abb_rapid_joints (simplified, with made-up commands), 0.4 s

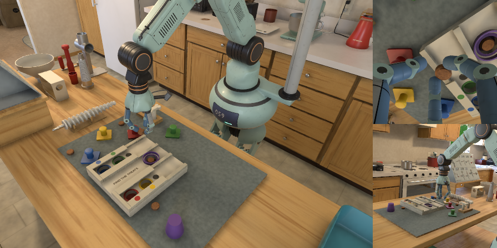R joints 4 26 95 -1 51 -30, 498 -43 99, -2 -2 -100, 90 44 -3, 26, tips 0 -21 147, 18 10 147, -18 10 147. Torso joints 269. Base. Camera 894 508 626, -59 -53 -61, -68 73 3
MoveAbsJ [4.3,26.1,95.3,-0.5,51.5,-29.8], v10, fine, tool0;
g_MoveTo 25.5;
Set_thumb [0.0,-20.7,146.5];
Set_index [18.2,10.2,147.2];
Set_middle [-17.9,10.2,146.8];
Set_torso [269.1];
Set_base [0.0,0.0,0.0];

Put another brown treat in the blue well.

MoveAbsJ [3.2,38.9,69.5,-1.5,63.9,-53.6], v300, fine, tool0;
g_MoveTo 24.1;
Set_thumb [0.0,-20.0,146.8];
Set_index [16.4,10.1,146.8];
Set_middle [-16.6,10.0,147.0];
Set_base [-0.2,-0.1,0.0];
